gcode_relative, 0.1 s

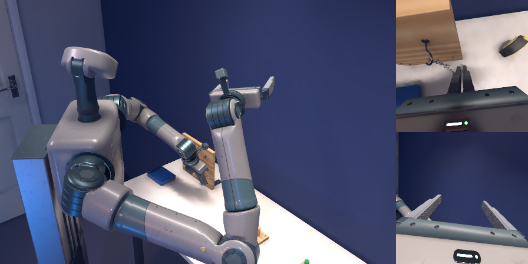R 534 2 780, 38 92 -7, 91 -36 21, 128. L 439 470 73, 33 27 -91, 62 -78 0, 6. Camera 333 -1094 1237, 4 87 -49, 100 -4 1

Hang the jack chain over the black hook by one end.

T2 G91 G1 X0.0 Y0.0 Z0.0 A0.0 B0.0 C0.0 S0.3
